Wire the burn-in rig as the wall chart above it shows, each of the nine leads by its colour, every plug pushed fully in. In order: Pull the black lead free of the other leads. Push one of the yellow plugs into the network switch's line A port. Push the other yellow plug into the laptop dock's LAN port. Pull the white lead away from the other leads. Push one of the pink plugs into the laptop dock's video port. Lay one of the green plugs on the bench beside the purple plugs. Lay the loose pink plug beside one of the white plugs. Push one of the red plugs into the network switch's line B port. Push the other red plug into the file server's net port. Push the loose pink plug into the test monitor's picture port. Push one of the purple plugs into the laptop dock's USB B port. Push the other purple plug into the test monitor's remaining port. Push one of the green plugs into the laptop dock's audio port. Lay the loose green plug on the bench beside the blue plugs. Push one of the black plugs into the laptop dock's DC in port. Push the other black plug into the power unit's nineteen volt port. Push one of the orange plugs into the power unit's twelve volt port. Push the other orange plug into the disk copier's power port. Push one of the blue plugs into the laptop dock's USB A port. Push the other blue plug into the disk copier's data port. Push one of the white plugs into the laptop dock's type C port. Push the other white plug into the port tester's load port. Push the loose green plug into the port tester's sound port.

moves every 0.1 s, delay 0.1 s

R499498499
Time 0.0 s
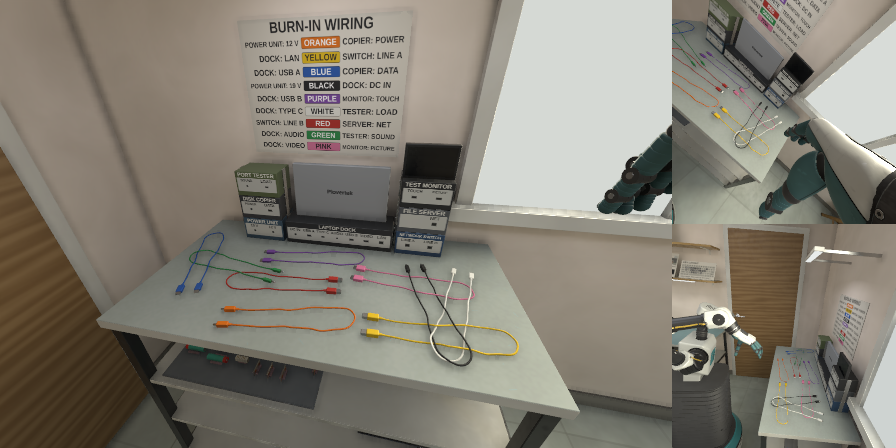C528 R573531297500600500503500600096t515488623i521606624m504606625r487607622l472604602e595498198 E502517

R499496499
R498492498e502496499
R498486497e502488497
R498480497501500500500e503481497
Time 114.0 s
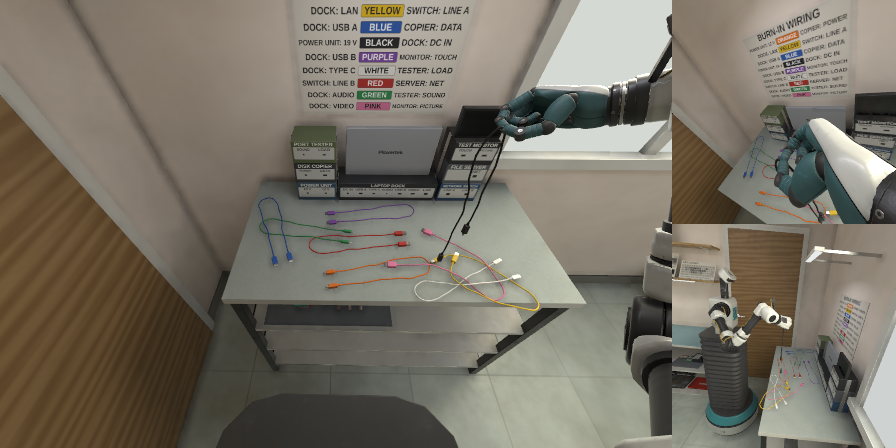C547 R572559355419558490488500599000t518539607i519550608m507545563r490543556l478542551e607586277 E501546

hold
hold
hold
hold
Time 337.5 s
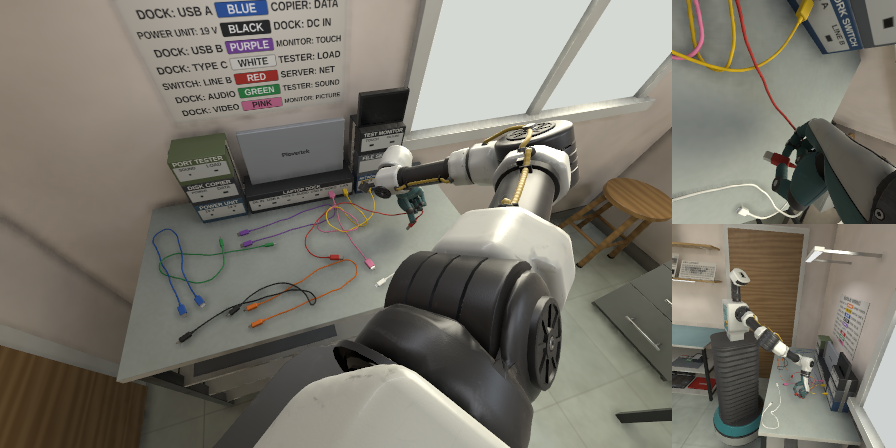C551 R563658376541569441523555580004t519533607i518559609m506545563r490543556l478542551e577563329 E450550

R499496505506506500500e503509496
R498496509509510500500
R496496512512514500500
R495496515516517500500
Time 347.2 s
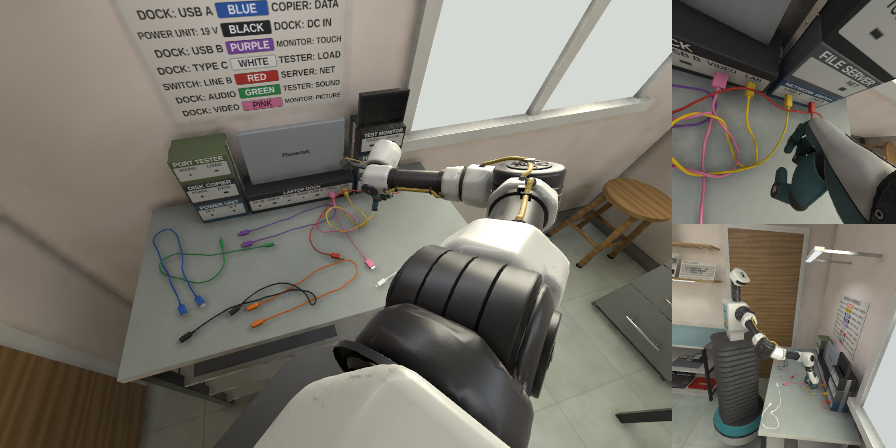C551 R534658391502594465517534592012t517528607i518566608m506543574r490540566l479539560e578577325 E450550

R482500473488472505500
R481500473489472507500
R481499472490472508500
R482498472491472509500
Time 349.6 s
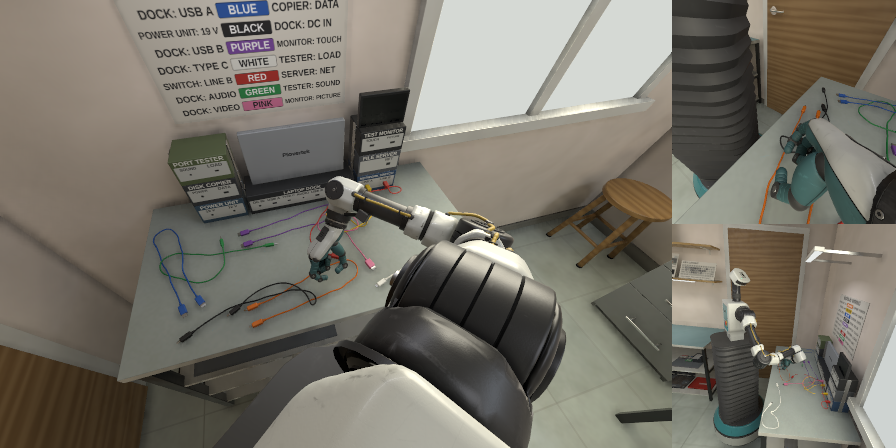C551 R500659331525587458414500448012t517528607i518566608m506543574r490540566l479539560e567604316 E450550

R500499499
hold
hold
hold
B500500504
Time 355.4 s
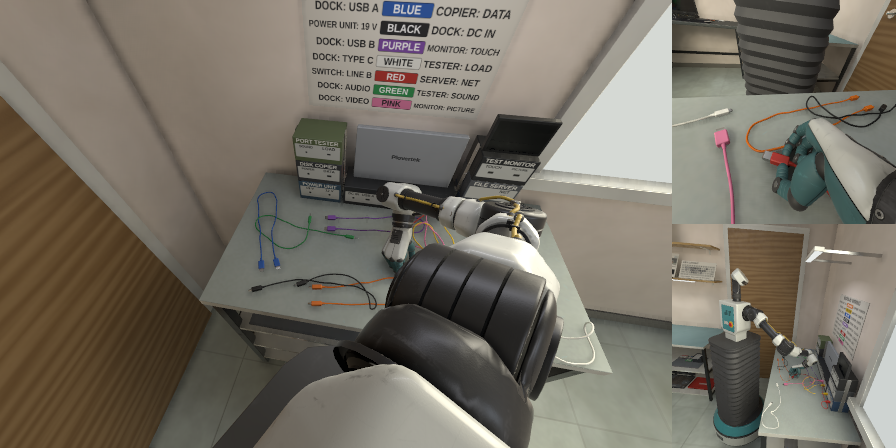C551 R556675344538587469436500423003t518533606i519559608m506543571r490540563l479539557e577593318 E450550

R499496499m500500497r500500497l500500498
R499494499m500500497r500500497l500500498
R499491499
R499490499i504480485m500500497r500501497l500501498
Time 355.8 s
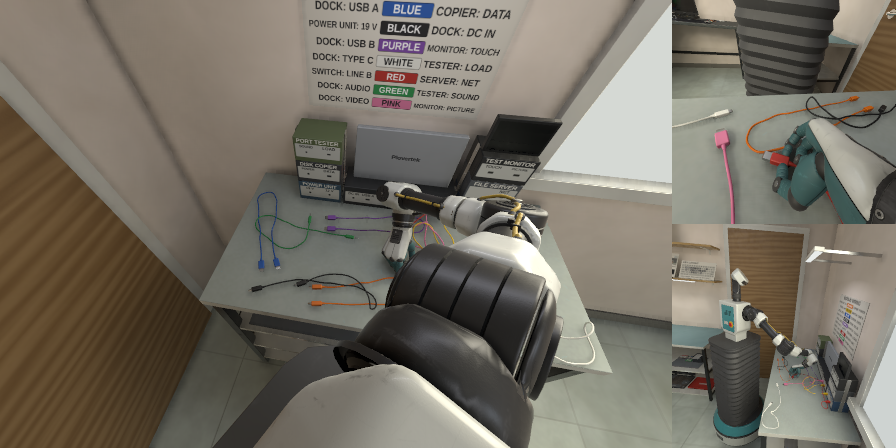C551 R556674344538587469436500423003t518533606i519559609m506543567r490540560l479540554e577592318 E450550

R499493499
hold
Rm500501498r499501499l500501499
hold
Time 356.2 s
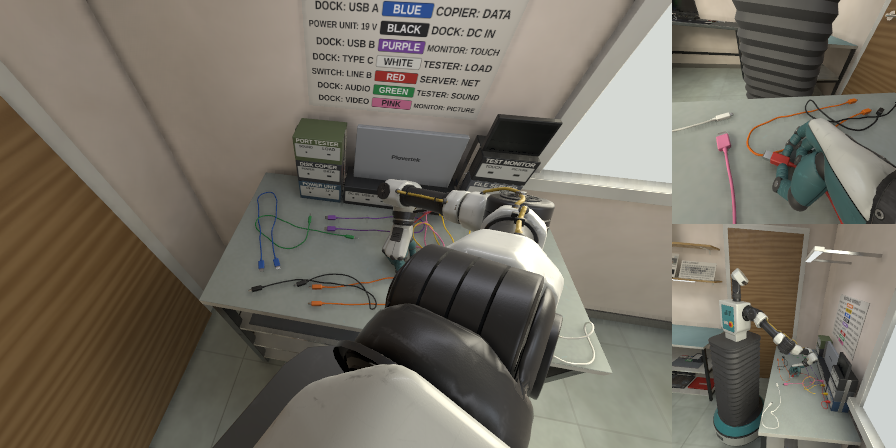C551 R556672344538587469437500423003t518533606i518559608m506543564r491541557l479541552e578589319 E450550

R499497499500500499500
R499495500500502497500m500501499r500502499
R499492500501505495500
R498489501502508492500
R497486502502511488500
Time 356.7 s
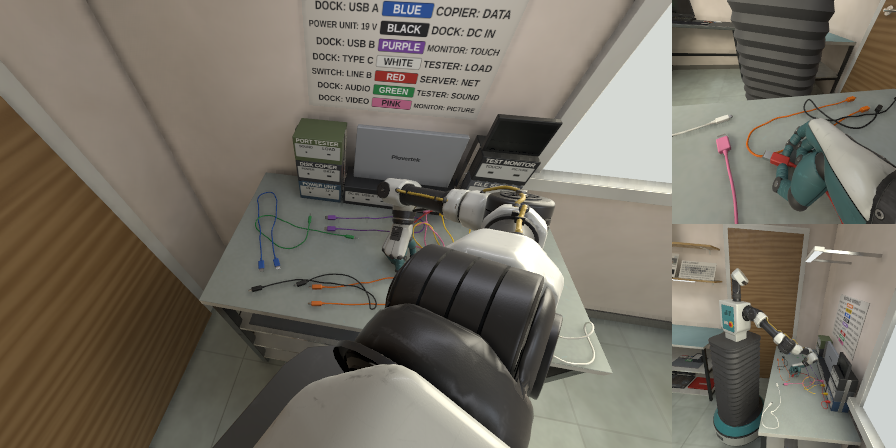C551 R556671344540586468434503425004t518533606i518559608m506545562r490543556l478542551e578587320 E450550

R496483503502515485500
R495481504503518483500
R494482506504519482500
R493484507505519483500
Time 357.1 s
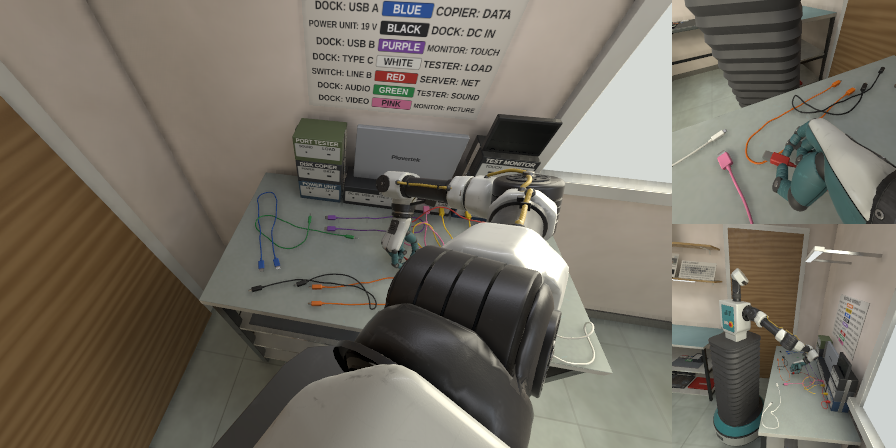C551 R555665345550577461423520440004t518533606i518559608m506545562r490543556l478542551e579579323 E450550

R493487507506518483500
R494488508506518483500
R493490508507519484500
R493492508507519484500
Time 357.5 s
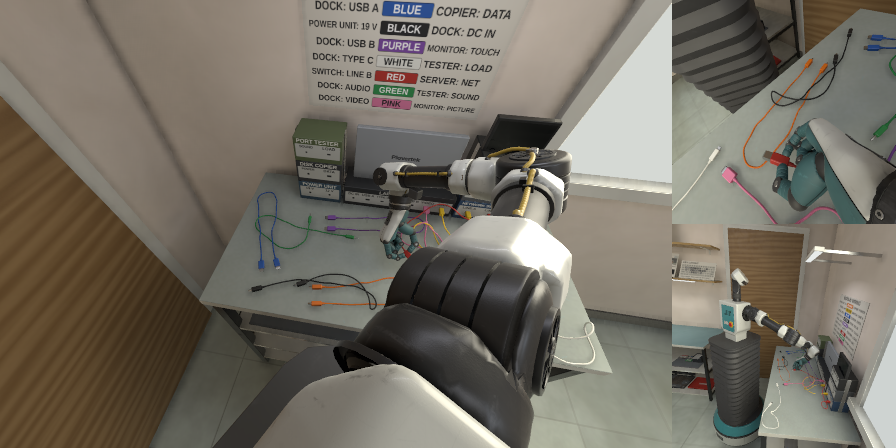C551 R553659348557567452418545465004t518533606i518559608m506545562r490543556l478542551e579571327 E450550

R493494509508520484500
R493495509509520485500
R493496509509519485500
R493497509509519486500
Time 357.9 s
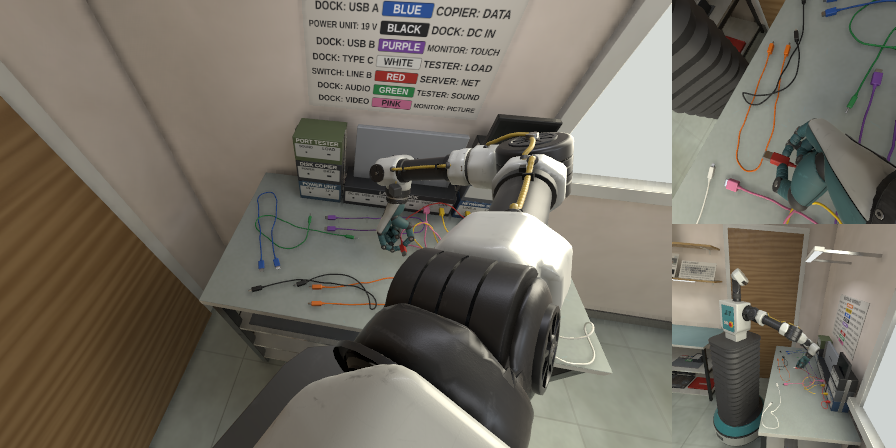C551 R550657352556560443425566495004t518533606i518559608m506545562r490543556l478542551e578566329 E450550

R493498509509520486500
R494497509510520486500
R493498508510520487500
R493498509511520487500
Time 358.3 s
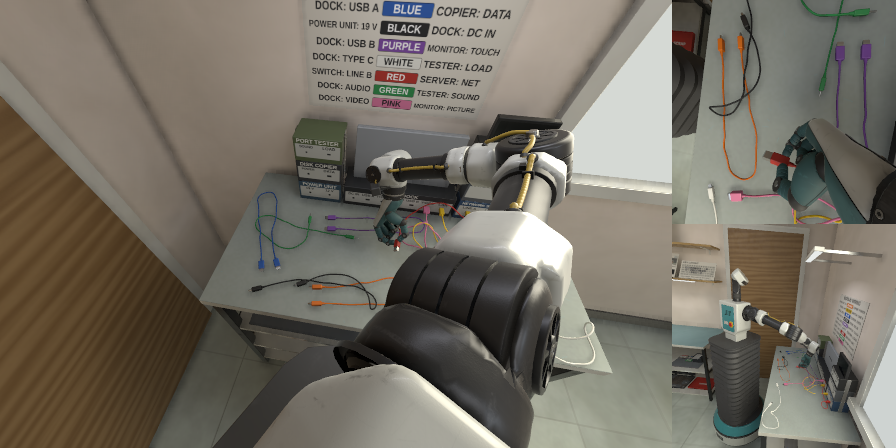C551 R547656356551557435443578524004t518533606i518559608m506545562r490543556l478542551e577565329 E450550

R493499508511520488500
R494498508512520488500
R495498508512520488500
R495498508513520489500
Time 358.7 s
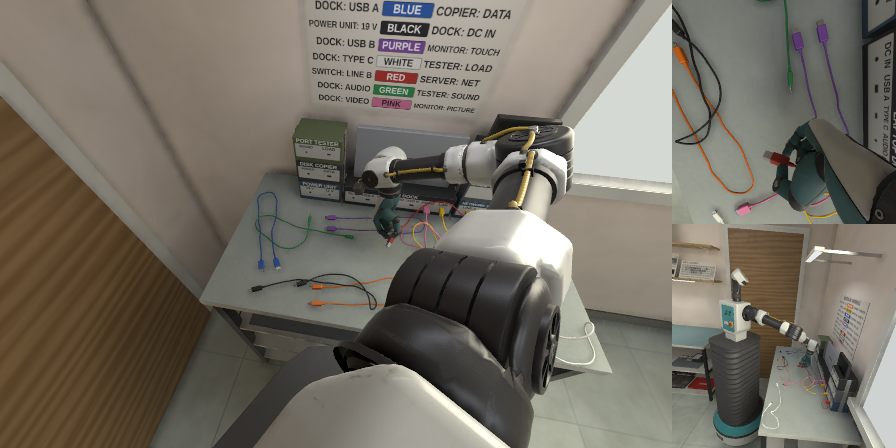C551 R544657360541559431468581550004t518533606i518559608m506545562r490543556l478542551e577564330 E450550

R495499507513520490500e502507497
R496498507512519491500e504513494
R496499503508512495500e503512495
Re501504499
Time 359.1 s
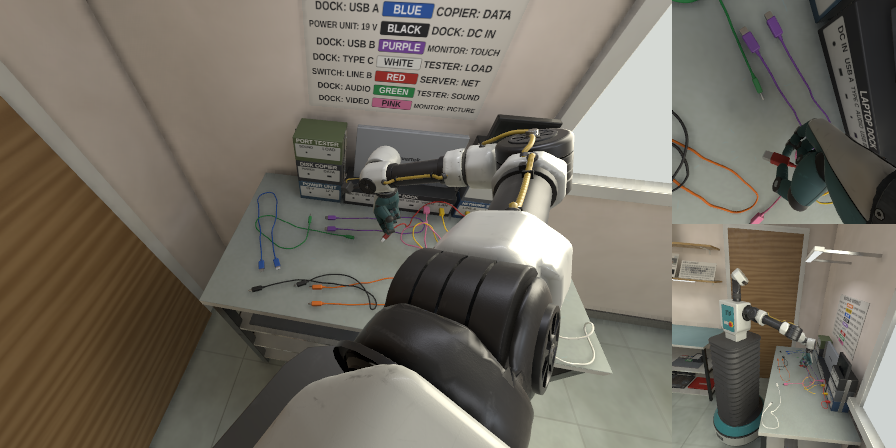C551 R542657364530566432497572569004t518533607i518559608m506545562r490543556l478542551e578566329 E450550

hold
R500497499500500499500
hold
R500498498
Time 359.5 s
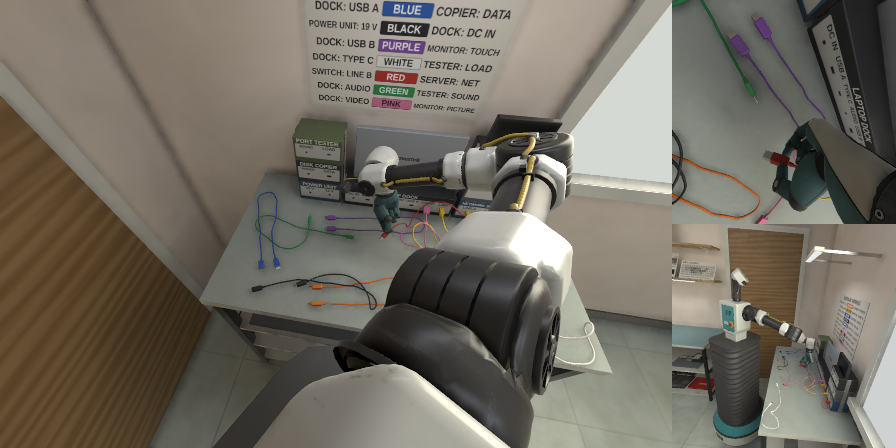C551 R541657365530568432502570571004t518533607i518559608m506545562r490543556l478542551e578568328 E450550

hold
hold
R498498502506508497500e497488505
R497498505512517494500
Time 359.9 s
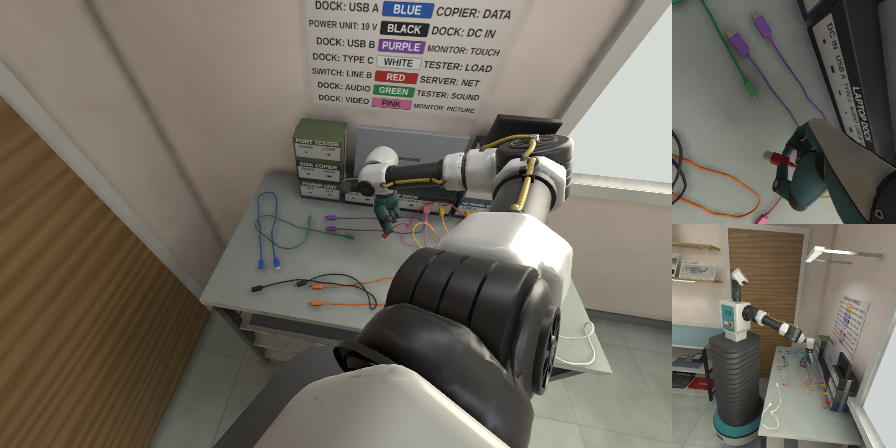C551 R541657365530567432502570571004t518533607i518559608m506545562r490543556l478542551e578568328 E450550

R496498506514520493500
R496498505515520494500e499496501
R497498504516520494500e503504497
R497497504516520495500e506514493
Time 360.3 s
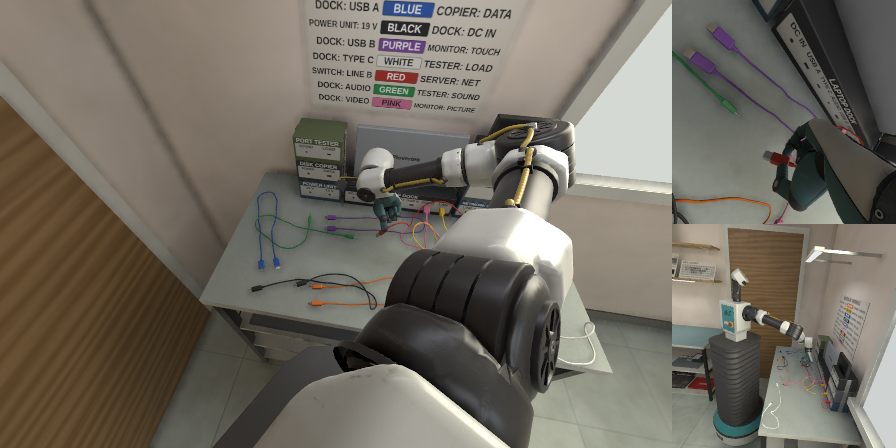C551 R540658368519578440527555579004t518533607i518559608m506545562r490543556l478542551e577563330 E450550

R497498504516520496500
R499497504517520496500e503508495
R499498504517519497500e502503497
R499498503518519498500e504509494
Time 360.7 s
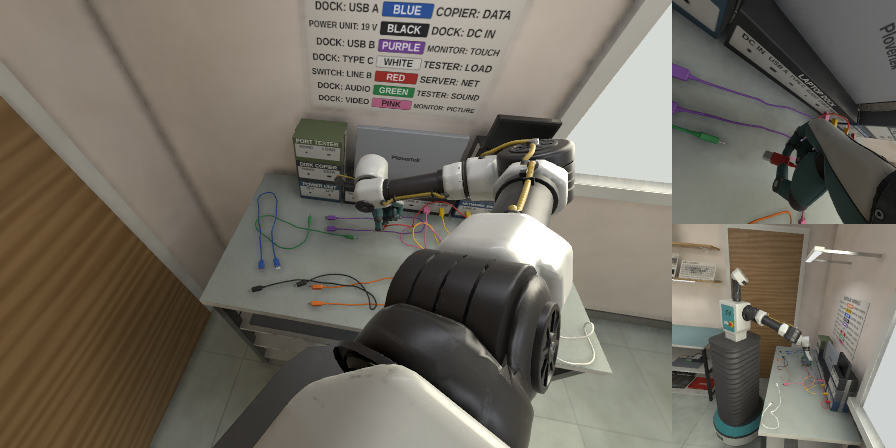C551 R538658370509589456554533578004t518533607i518559608m506545562r490543556l478542551e579568327 E450550

R500498502518519500500
R500497503518519501500e507527484
R500498502518518501500
R500499501518518502500
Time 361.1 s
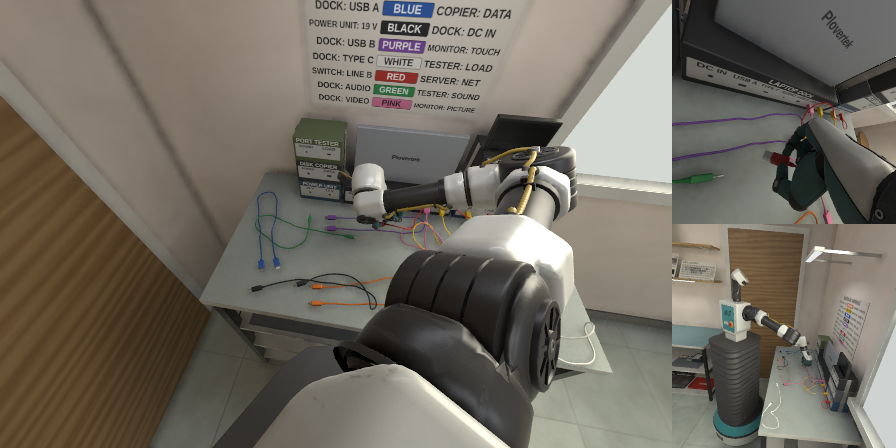C551 R538658373501598480574513566004t518533607i518559608m506545562r490543556l478542551e581574324 E450550

R500499501519518503500
R500499501519518503500
R500500501519518504500
R501500501519518504500
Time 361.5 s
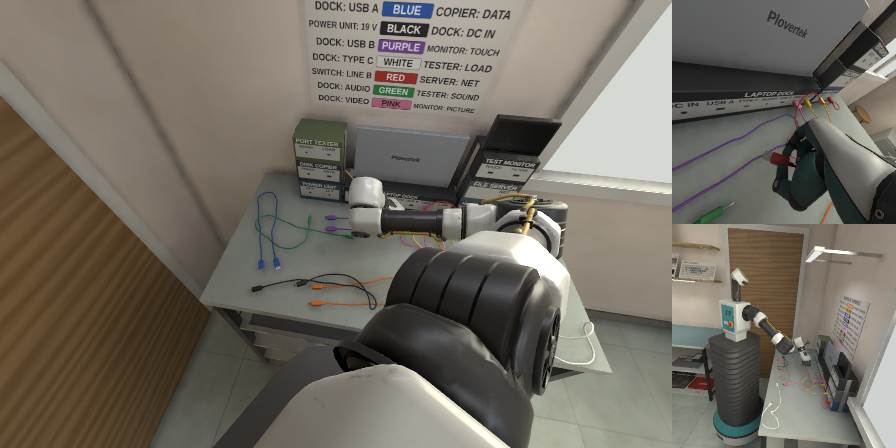C551 R538658375495600504587502549004t518533606i518559608m506545562r490543556l478542551e582590314 E450550

R501500502518517504500
R501501501517516505500
R500501501516514504500
R500501500513511503500t502520488i505479484
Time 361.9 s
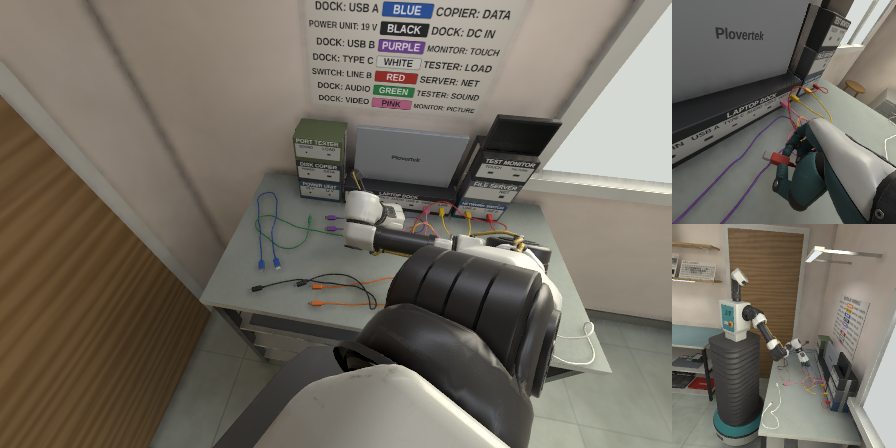C551 R539658377493594535598499522004t518533606i518559608m506545562r490543556l478542551e579603305 E450550

R499500500509508502500
R499499500506505501500
hold
R499499499501501500500
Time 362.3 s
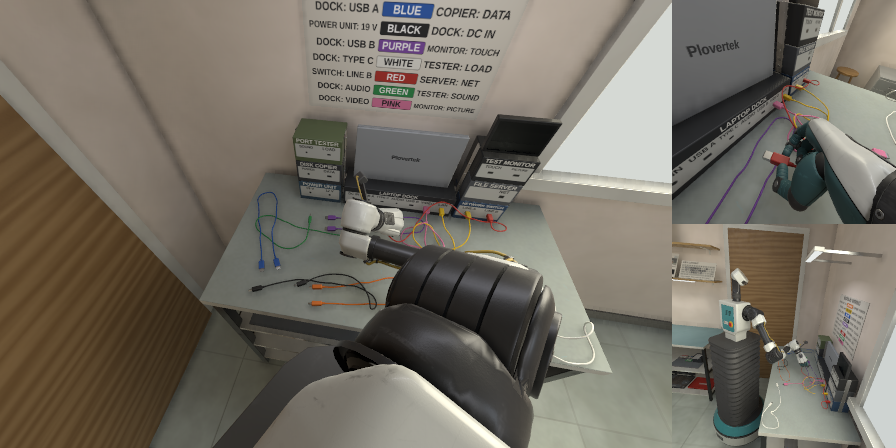C551 R539659378496587549600500509004t518533607i518559608m506545562r490543556l478542551e575610300 E450550

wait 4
R499499500
hold
R498499500
hold
